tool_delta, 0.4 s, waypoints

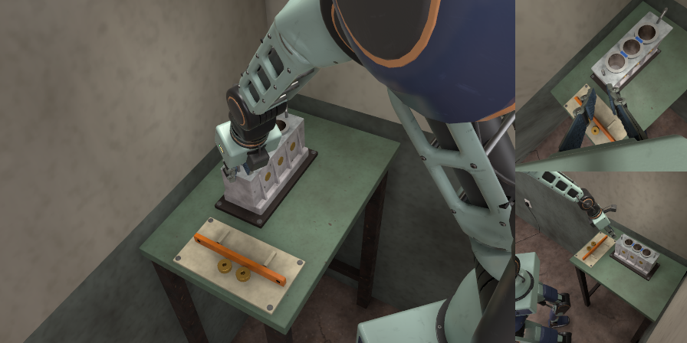R -101 660 662, -21 89 41, 89 0 45, 26. Base. Camera 1643, -7 71 70, 99 10 0

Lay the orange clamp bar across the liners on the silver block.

R378443558526497449500 B500500500
